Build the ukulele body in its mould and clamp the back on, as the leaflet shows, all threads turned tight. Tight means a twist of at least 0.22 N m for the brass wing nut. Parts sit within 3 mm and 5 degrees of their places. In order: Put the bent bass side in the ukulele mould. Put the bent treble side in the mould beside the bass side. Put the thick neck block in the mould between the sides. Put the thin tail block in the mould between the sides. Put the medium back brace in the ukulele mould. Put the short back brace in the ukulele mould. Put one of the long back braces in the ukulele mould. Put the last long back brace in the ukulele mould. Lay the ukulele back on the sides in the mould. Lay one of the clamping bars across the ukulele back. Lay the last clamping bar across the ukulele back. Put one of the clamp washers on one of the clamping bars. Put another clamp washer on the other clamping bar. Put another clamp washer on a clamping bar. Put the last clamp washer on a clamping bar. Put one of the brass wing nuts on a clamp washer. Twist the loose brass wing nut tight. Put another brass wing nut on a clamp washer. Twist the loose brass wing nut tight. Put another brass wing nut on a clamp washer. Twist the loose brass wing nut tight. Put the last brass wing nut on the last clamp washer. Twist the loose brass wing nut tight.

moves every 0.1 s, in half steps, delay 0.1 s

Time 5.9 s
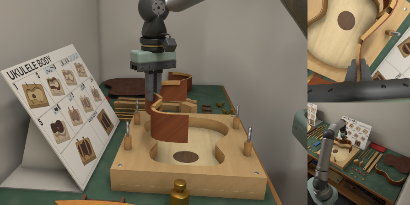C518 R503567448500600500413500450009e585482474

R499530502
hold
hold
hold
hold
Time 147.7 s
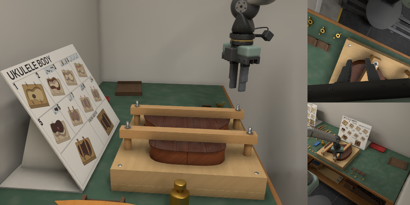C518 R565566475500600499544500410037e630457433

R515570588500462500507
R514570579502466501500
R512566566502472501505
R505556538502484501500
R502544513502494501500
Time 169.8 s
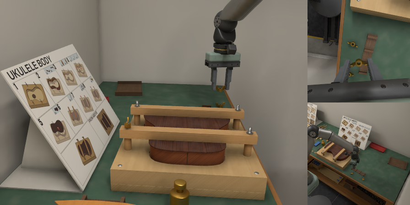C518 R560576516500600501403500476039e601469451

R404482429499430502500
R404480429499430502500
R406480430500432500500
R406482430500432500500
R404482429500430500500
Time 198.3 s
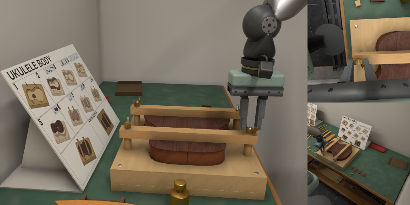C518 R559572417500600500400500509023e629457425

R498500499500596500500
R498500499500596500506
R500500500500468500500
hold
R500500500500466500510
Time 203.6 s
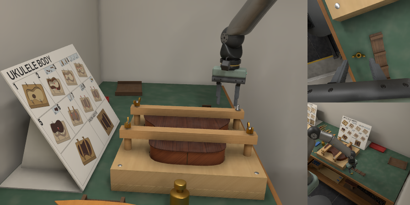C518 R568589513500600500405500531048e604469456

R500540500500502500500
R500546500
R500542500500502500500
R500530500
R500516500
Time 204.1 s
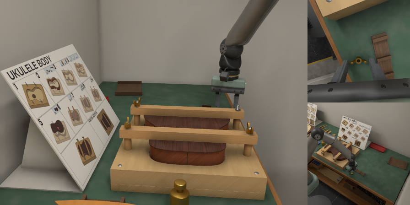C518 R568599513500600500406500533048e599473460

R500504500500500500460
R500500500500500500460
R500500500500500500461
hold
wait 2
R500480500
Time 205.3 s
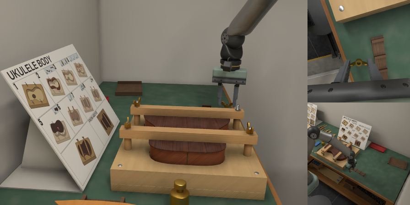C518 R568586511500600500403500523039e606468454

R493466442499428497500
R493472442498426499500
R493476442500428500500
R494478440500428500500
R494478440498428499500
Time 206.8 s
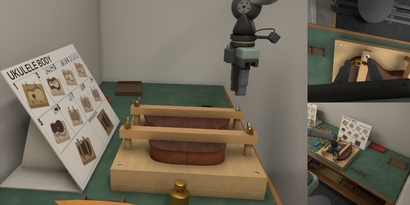C518 R563564463500600501524501403039e633456431

R499530485500482500500
R499524497
R500508500
R500500500500500500500
hold
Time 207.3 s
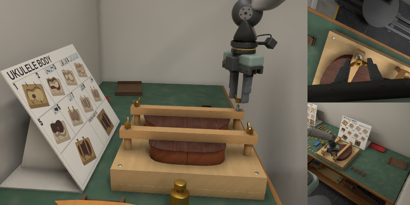C518 R563568458500600500542500409039e631456431

hold
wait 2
R501502503
R501506503
R502510501
R500510500
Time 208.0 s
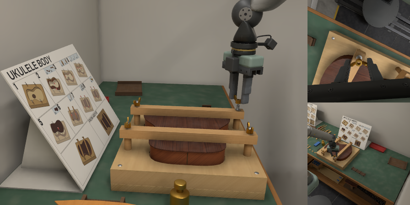C518 R563568459500600500542500409039e631456431

R500510500
R500512500
R500512500
R500510500
R500508500
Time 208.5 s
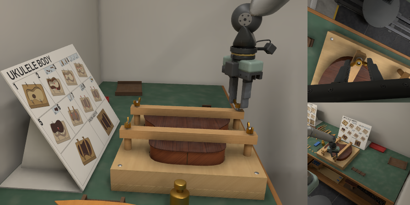C518 R563572459500600500542500409039e629457432

hold
hold
R500502500500544500500
R500502500500586500500
R500502500500602500500
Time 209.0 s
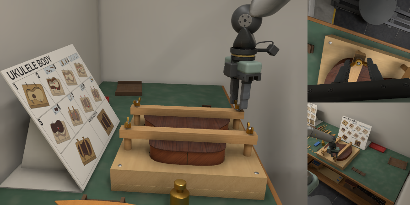C518 R563572458500600500521500402039e628457432

R499502502500598500500
R499502502500562500500
R499502502500522500513
hold
R500502500
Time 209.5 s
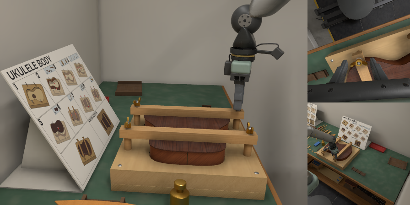C518 R563572459500600500466500406052e628457432

hold
R498500499
R492496504
R485492505
R483492507
R484494509
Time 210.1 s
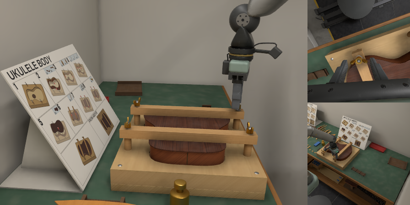C518 R561571459500600500466500406052e627457433

R493496525
R501498543
R511500546
R518500538
R530500522
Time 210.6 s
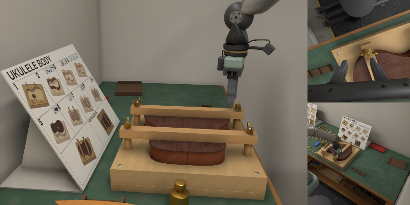C518 R560571467500600500466500406052e625458435

R541500504
R543500486
R541500474
R518500462
R492500459
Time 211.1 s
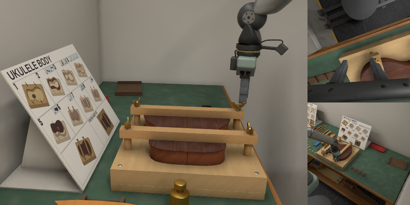C518 R570571467500600500466500406052e632456432

R470502472
R458502491
R454500511
R459500526
R482500538
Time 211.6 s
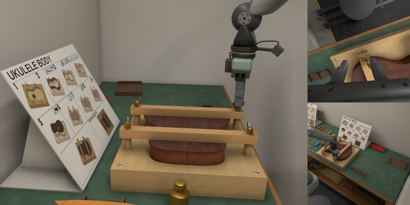C518 R563571462501600500466500406052e628457433

R506500543
R528500529
R543500509
R548500490
R543500475
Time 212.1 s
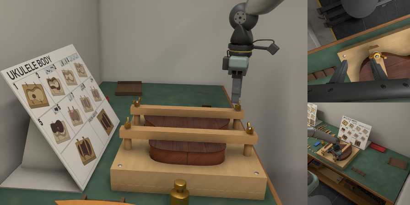C518 R565571470500600500466499406053e628457434

R522500463
R492502459
R470502472
R458500491
R454500511
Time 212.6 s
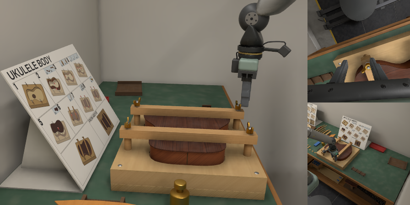C518 R568571462500600500466500406051e632456431

R459500526
R482502538
R507500541
R528500527
R543500509
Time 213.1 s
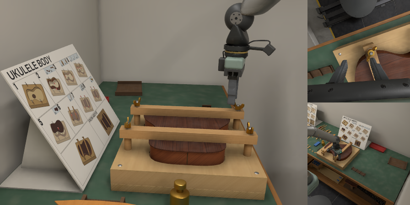C518 R561571468501600499466500406053e625458435

R546500489
R542502477
R520502463
R492500459
R470500472
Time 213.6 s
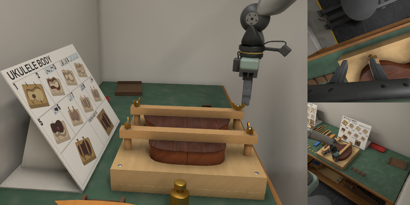C518 R570571465500600500466500406051e633456432

R458500491
R454500509
R460500516
R482502502
R504502484500500500484
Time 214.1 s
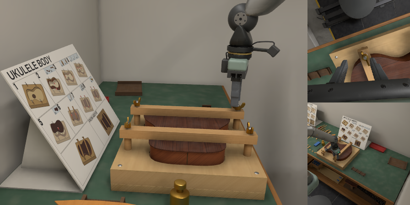C518 R561571463500600500466500406052e626457434

R511500474
R511502474499500502481
R507502486
R504500495500500500500
R500500500
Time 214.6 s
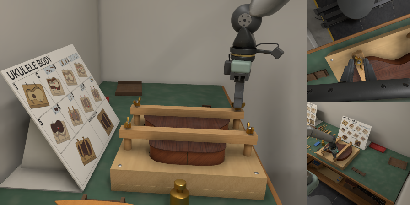C518 R563572458500600500466500406022e628457432

hold
hold
R500500500500542500500
R500500500500582500500
R500500500500594500500
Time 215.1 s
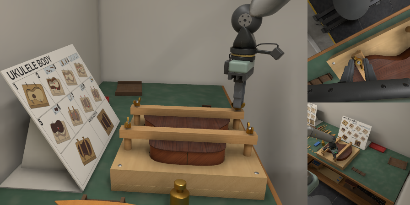C518 R563572458500600500447500415022e629457432

R500500500500596500500
R500500500500596500497
R500500500500596500509
R500500500500596500490
R500500500500596500500
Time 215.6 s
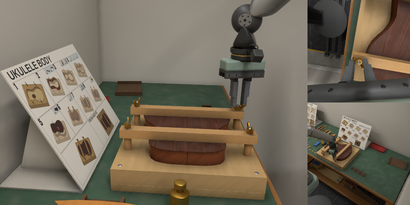C518 R563572458500600500400500490019e628457432

R500500500500596500500
R500500500500598500500
R500500500500598500506
R500500500500598500500
R500500500501598498500
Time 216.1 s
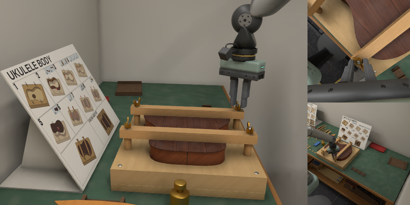C518 R563572458500600500432500573023e628457431

R500500500500594500500
R499500502500572500500
R500500500500470500493
hold
R500500500500484500490
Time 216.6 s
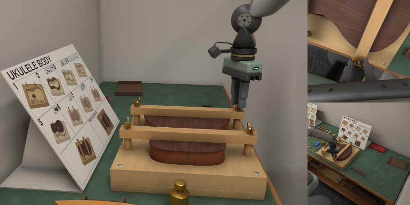C518 R563572458500600500457500590019e628457431

R500500500500502500505
hold
R500500500500502500510
hold
hold
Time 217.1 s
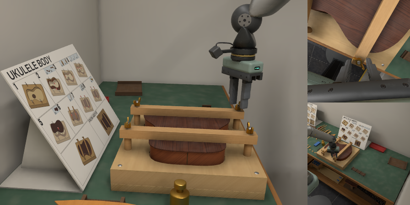C518 R563572458500600500457500590034e628457431

hold
R500494500
R500480500
R500460500
R500440500
R500426500
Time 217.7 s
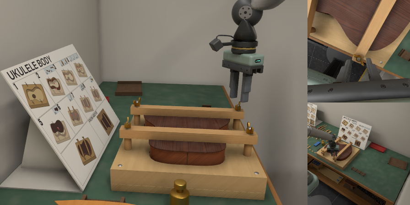C518 R563565458500600500457500590034e631456430

R500420500
R500428500
R500448500
R500470500501500498536
hold
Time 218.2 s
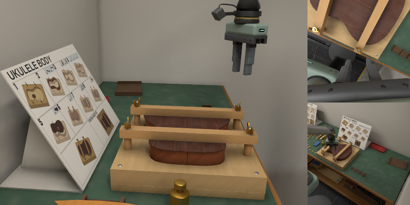C518 R563548458500600500457500590035e641456428

hold
hold
R500500500
hold
hold
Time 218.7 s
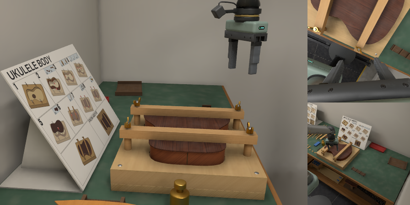C518 R563547458501600500457500590070e641456428

hold
hold
hold
hold
hold
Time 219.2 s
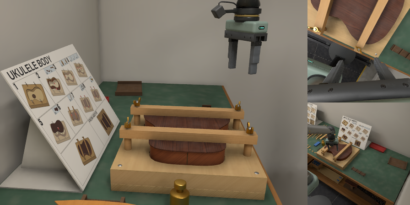C518 R563547458501600500457500590070e641456428

done
